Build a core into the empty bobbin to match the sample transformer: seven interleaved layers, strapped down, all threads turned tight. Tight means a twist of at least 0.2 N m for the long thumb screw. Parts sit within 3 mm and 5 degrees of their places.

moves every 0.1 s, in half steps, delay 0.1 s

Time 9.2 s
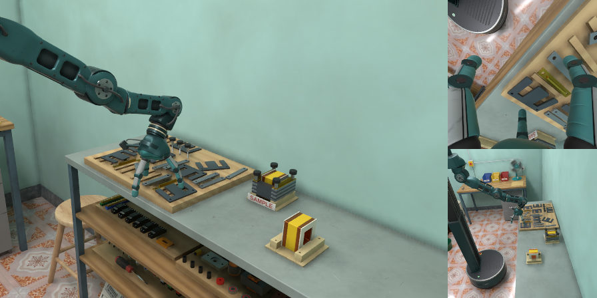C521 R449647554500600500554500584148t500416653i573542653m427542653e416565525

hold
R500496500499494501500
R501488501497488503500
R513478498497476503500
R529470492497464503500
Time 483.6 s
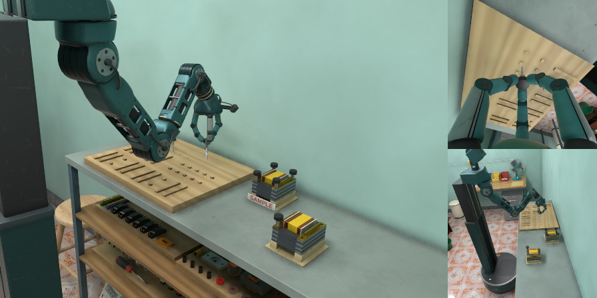C521 R490624593501600501423501436018t500483651i515509652m484509652e449611541

R561502393497536500500
R561500396497538500500
R560500395497538500500
R560496395499538499500
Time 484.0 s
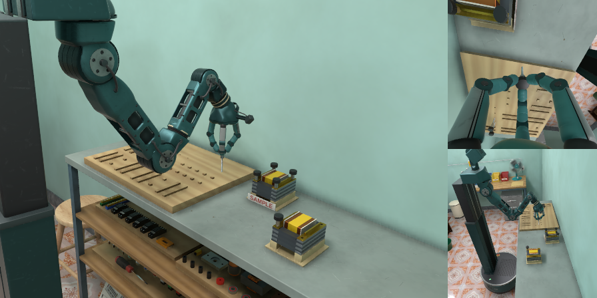C521 R503624571500600501409500458018t500483651i515509652m484509652e455614531

R561488396499536499500
R561482399500536500500
R561476399500534500500
R561470399499532499500
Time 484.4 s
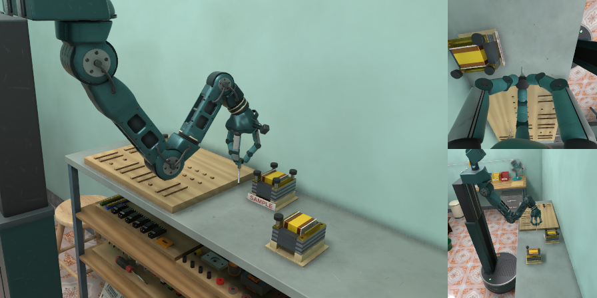C521 R516622548500600501401500484018t500483651i515509652m484509652e462614522

R560468400499530499500
R562468402499528499500
R560472400499526499500
R559478399499522499500
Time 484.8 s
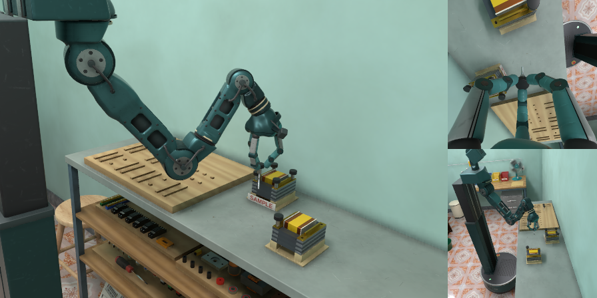C521 R529615527501600501400501507018t500483651i515509652m484509652e472610514

R559488396499520499500
R559500396499518499500
R554514398500516500500
R550526399500512500500
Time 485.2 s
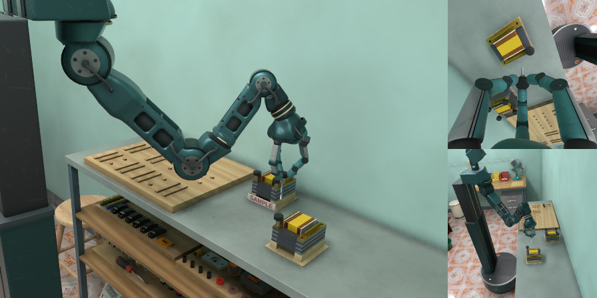C521 R542613505501600500403501522018t500483651i515509652m484509652e480605504

R542532414499510499500
R532536434499506499500
R520532461500504500500
R509524481
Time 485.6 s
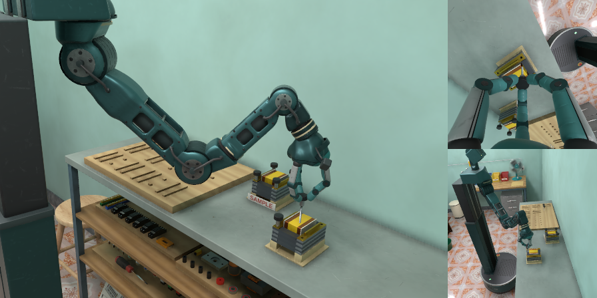C521 R551619486500600500405500530018t500483651i515509652m484509652e482603494

hold
R500504500499500499500
hold
hold
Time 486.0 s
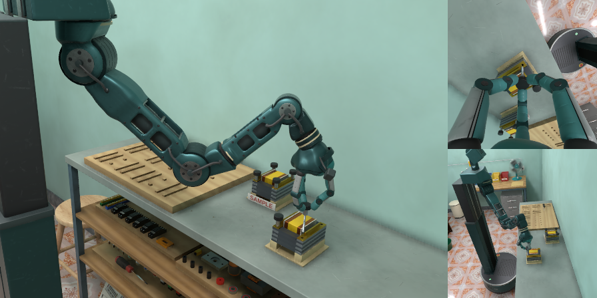C521 R552622484500600500405500531018t500483651i515509652m484509652e482603493

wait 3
R500502500
R500508500500500503500
R501514499502500504500
R501516499
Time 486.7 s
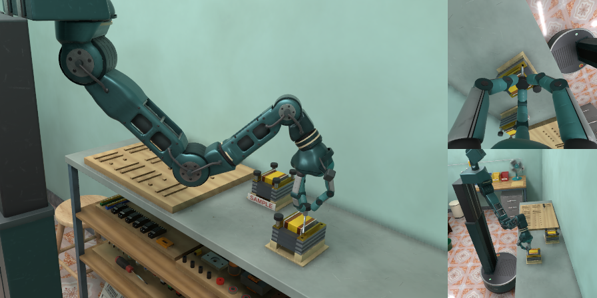C521 R552623484500600500405500531018t500483651i515509652m484509652e482604493

R501518499501500501500
R500516500
R500510500
R500506500m518488489
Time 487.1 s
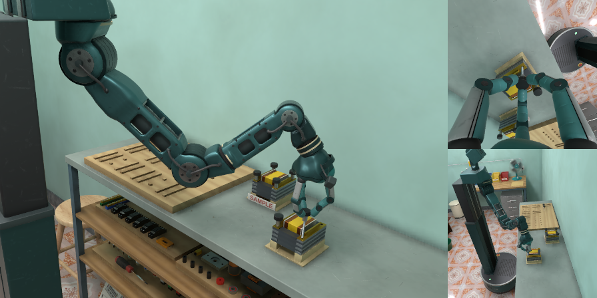C521 R552627484498600501405498531018t500483651i515509652m484509652e481604492

hold
hold
hold
R497504500500542500500
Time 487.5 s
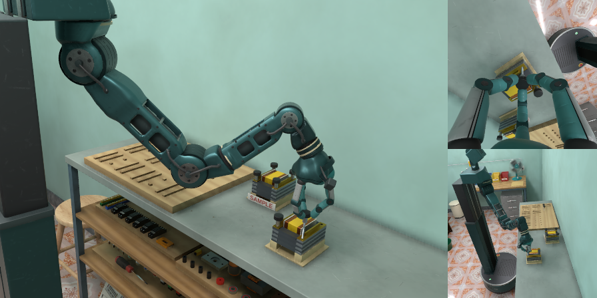C521 R553628484498600501405498531018t500483651i515509652m484509652e481604493

R497508500500582500500
R499508501500598500500
R500508500500600500500i483490490m518488489
R500508500499600501500m518488489
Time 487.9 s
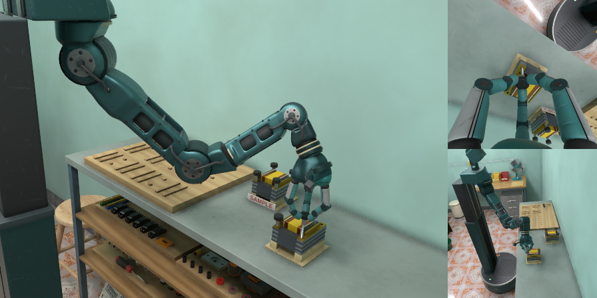C521 R552629484499600503436497577018t500483651i515509652m484509652e482603496

R500508500499586501500m518488489
R500508500500518500500m518488489
R501508501500444500500m518488489
R501508501500406500500m518488489
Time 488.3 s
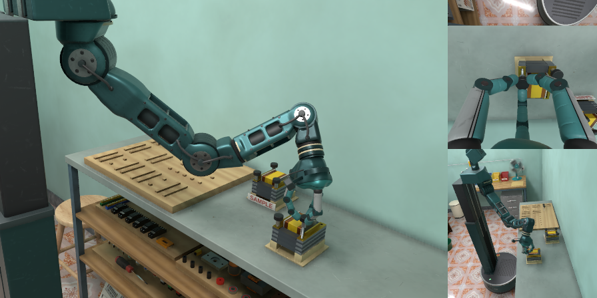C521 R552631484500600503465497594018t500483651i515509652m484509652e486599498

R500508500500400500500m518488489
R500510500500400500500m518488489
R501510501500414497500m518488489
R501508499500482497500m518488489
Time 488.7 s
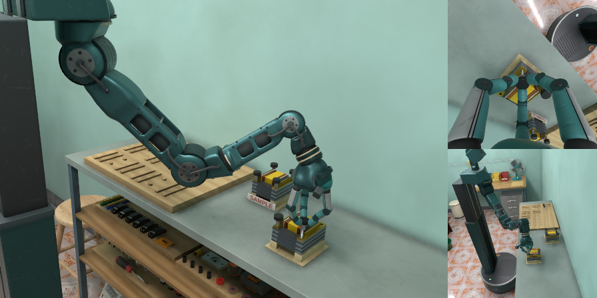C521 R552633484497600501412497547018t500483651i515509652m484509652e480605495

R499508499501556499500m518488489
R499508501500592500500m518488489
R499508501500594500500m518488489
R501508499500560500500m518488489
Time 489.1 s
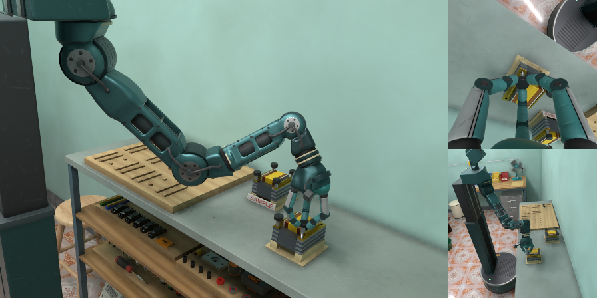C521 R552635484499600502436497576018t500483651i515509652m484509652e481605496

R501508499500516500500m518488489
R500510500499462501500m518488489
R499510501499422501500m518488489
R499508501500404500500m518488489
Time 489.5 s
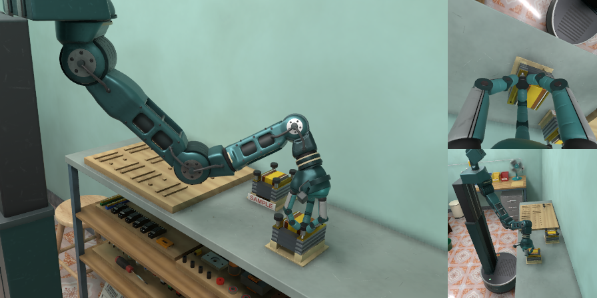C521 R552637484498600502434497575018t500483651i515509652m484509652e481604497

R500508500501406499500m518488489
R501504499500440497500m518488489
Rm518488489
R501500499500496500500i483489490m518488489
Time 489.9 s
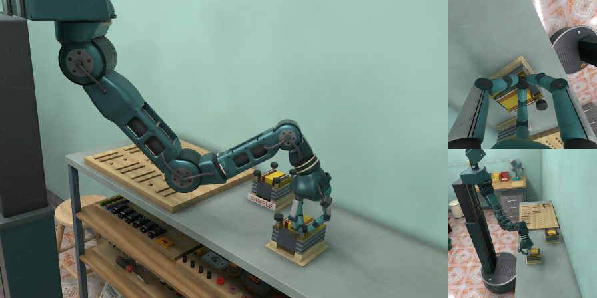C521 R552638484498600501405498531018t500483651i515509652m484509652e477608493

Rm518488489
Rm518488489
R500500500500504500500m518488488
R500500500500526500500m518488488
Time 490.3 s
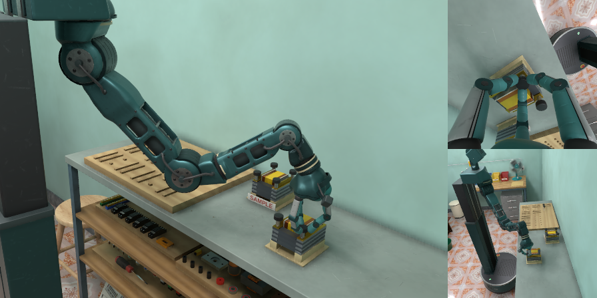C521 R552638484498600501405498531018t500483651i515509652m484509652e477608493

R500500500500552500500m518488489
R500500500500572500500m518488489
R500500500500584500500m518488489
R500500500500590500500m518488489
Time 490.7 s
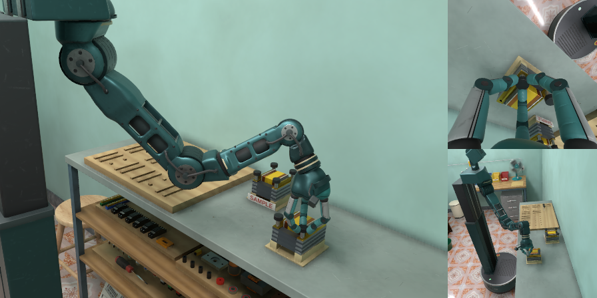C521 R552639484499600502425497566018t500483651i515509652m484509652e478607495

R500500500500592500500m518488489
R500500500499592501500m518488489
R500500500499588501500m518488489
R500500500500580500500m518488489
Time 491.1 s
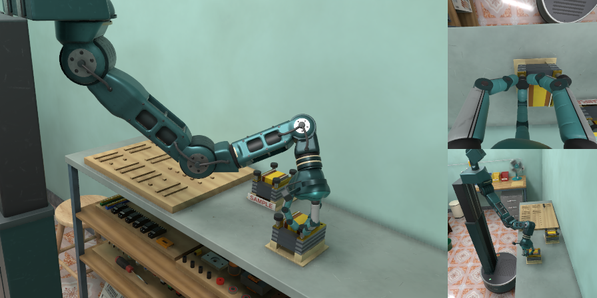C521 R552639484500600502483498599018t500483651i515509652m484509652e485600498

R501500499500566500500m518488489
R501496499500538500500m518488489
R501494499m518488489
R501494499500502500500m518488489
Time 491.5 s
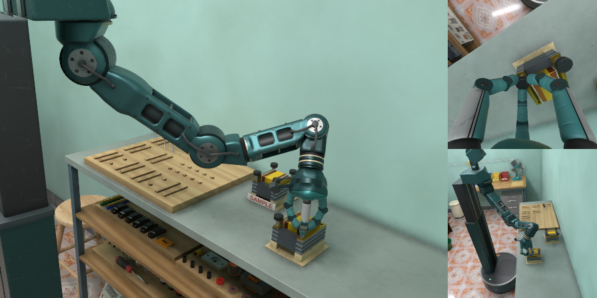C521 R552638484501600502522498598018t500483651i515509652m484509652e490594498

Ri482489489m518488489
Ri482489489m518488489
Ri482489489m518488489
Rt500510495i486492492m514491492
Rt500503499i495497498m505497498
Rt500499500i501500500m499500500
Rt500499500
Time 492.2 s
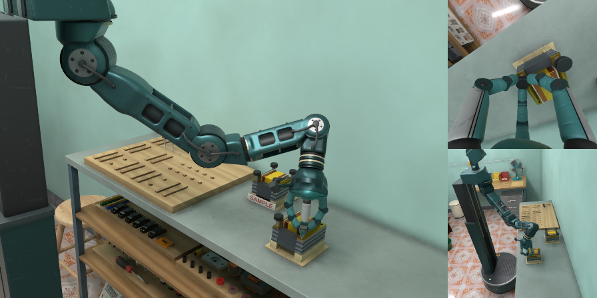C521 R552638484501600502522498597020t500482652i516509653m484509652e491593498

Rt500498499i501501499m499501499
Rt500498499i501501499m498501499
Rt500494500i505503499m495503500
Rt500493501i506504500m494503501
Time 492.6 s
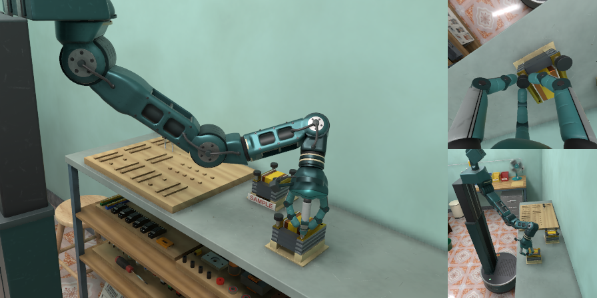C521 R552638483501600502522498598025t500480651i519511652m482510652e491593498

Ri505503500
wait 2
Rt500499500
R499502501
hold
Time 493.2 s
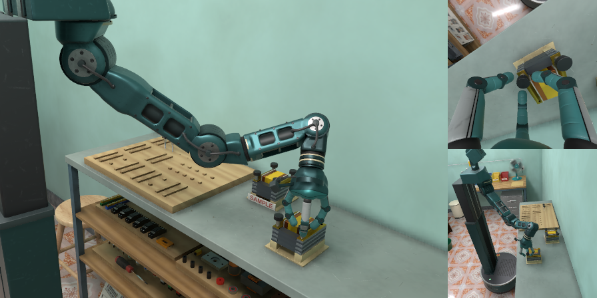C521 R552638483501600502522498598037t500473652i524514652m477513653e491593498

R500502500
hold
hold
hold
R500494500500496500500
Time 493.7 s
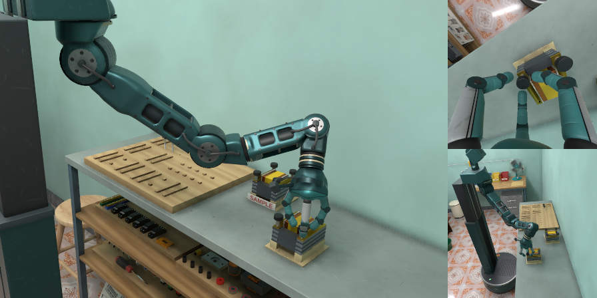C521 R552638483501600502522498598037t500473652i524514652m477513653e491593498

R499486501500492500500
R496476510500484500500
R494468521500474497500
R489464547498462496500
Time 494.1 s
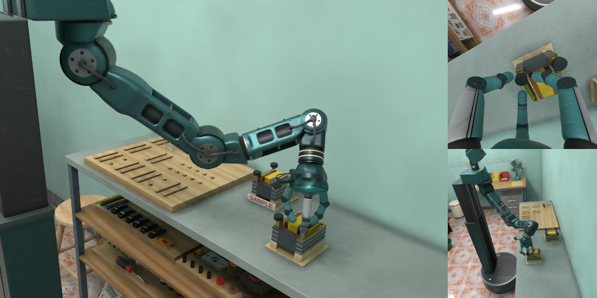C521 R552634485501600502513498599037t500473652i524514652m477513653e490594499

R481466570498450496500
R472474594498440496500
R463482607498436496500
R455490613498436496500
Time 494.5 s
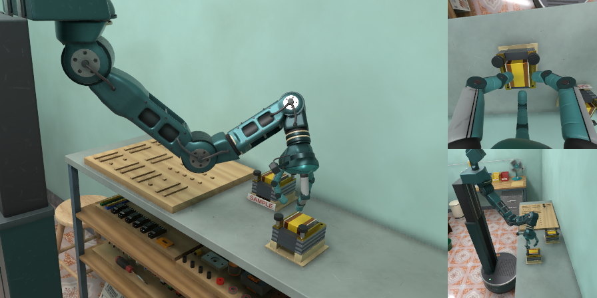C521 R547628501504600502475499597037t500473652i524514652m477513653e484600506

R449498611498436496500
R440504605499440499500
R434508603499444501500
R431512600497446503500
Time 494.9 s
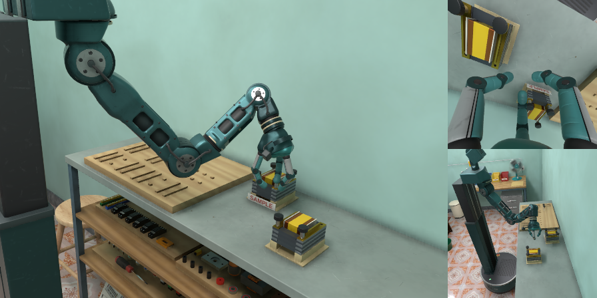C521 R535628525505600502434502575037t500473652i524514652m477513653e473609516

R430516599499448504500
R429516597499450504500
R427514599500450503500
R429512600500452503500
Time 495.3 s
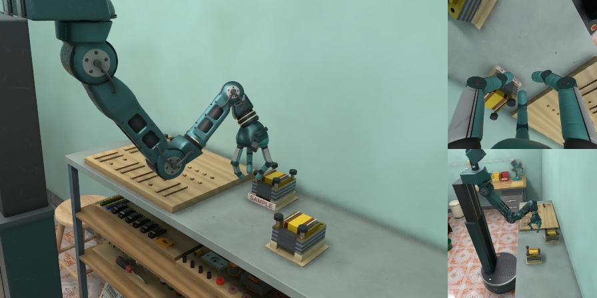C521 R520631546502600501411501545037t500473652i524514652m477513653e462614523

R431508600499454501500
R433506601499456501500
R434504603501458501500
R437500606501458501500
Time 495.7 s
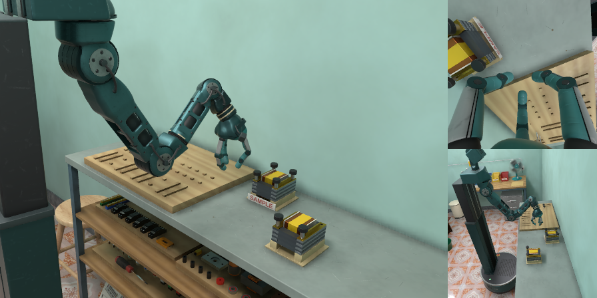C521 R505633567501600501401501512037t500473652i524514652m477513653e453616530

R439500604500458500500
R437500606500460500500
R437500606501460501500
R436502604501460501500
